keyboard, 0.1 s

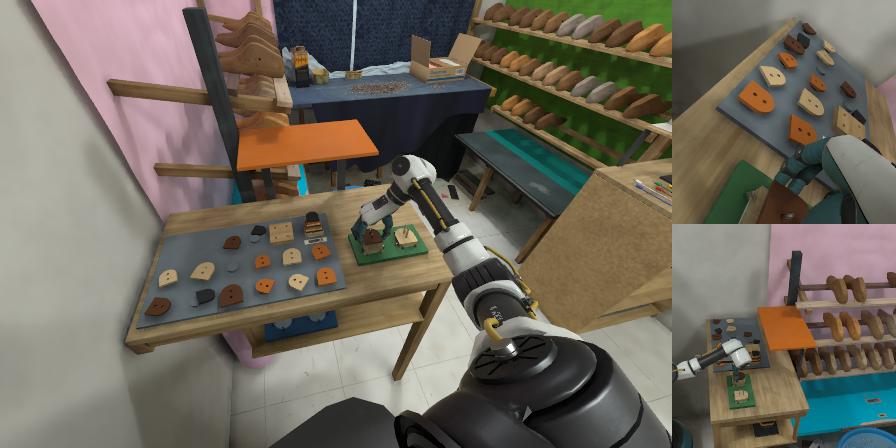R 105 564 530, 0 100 0, -98 0 -20, 51, tips 15 14 124, 24 79 125, 6 80 125, -10 43 56, -22 42 51. Base. Head -31 44. Camera 624, 0 69 72, 100 0 0

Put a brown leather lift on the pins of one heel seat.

> f4 x15 thumb 0 -4 1 index 0 3 0 middle 0 2 1
